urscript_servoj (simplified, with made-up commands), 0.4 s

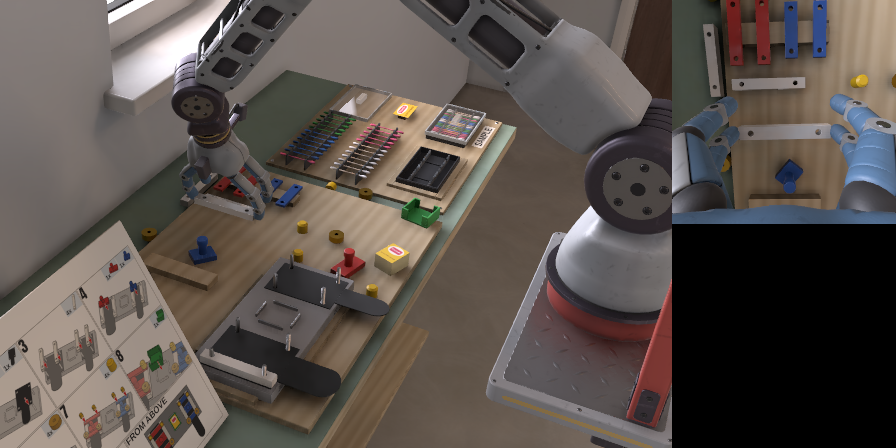R joints 3 55 89 -35 40 -155, 882 -125 77, 1 -37 -93, -100 0 -1, 97, tips 18 -57 147, 18 56 146, -18 61 146, -18 -61 146. Torso joints 462. Camera 246 1003 899, 30 -77 -56, -91 -40 6
servoj([0.0505, 0.9641, 1.5488, -0.6129, 0.6981, -2.7011])
rq_move(59)
set_thumb([0.018, -0.057, 0.147])
set_index([0.018, 0.056, 0.146])
set_middle([-0.018, 0.061, 0.146])
set_ring([-0.018, -0.061, 0.146])
set_torso([0.462])

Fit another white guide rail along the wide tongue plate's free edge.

servoj([-0.0796, 0.8271, 1.7756, -0.6107, 0.6775, -2.5473])
rq_move(58)
set_index([0.018, 0.057, 0.146])
set_middle([-0.018, 0.047, 0.148])
set_ring([-0.018, -0.047, 0.148])
